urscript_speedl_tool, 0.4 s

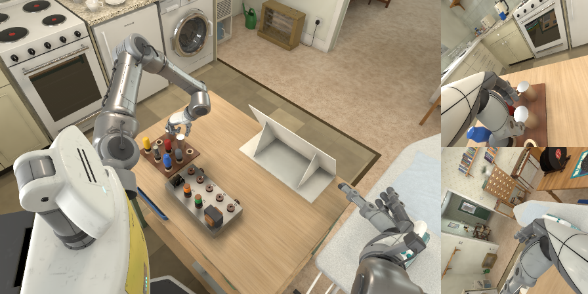R 304 512 318, -16 10 98, 89 44 10, 104, tips 9 -10 133, 25 112 135, 7 113 135, -11 113 131. L -174 1006 933, 0 100 0, 98 0 -19, 43, tips 14 -21 134, 26 -81 135, 7 -81 136, -11 -44 71. Camera 1116, 1 76 64, 100 -1 0

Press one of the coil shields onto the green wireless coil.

speedl(in_tool([0.000, 0.000, 0.000, 0.00, 0.00, 0.00]), a=5) # right
rq_move(0) # right
set_thumb([0.000, 0.000, 0.000]) # right
set_index([0.000, 0.000, 0.000]) # right
set_middle([0.000, 0.000, 0.000]) # right
set_ring([0.000, 0.000, 0.000]) # right
speedl(in_tool([0.000, 0.002, 0.064, 0.00, 0.00, 0.00]), a=5) # left
rq_move(147) # left
set_thumb([0.000, 0.000, 0.000]) # left
set_index([0.000, 0.000, 0.000]) # left
set_middle([0.000, 0.000, 0.000]) # left
set_ring([0.000, 0.000, 0.000]) # left
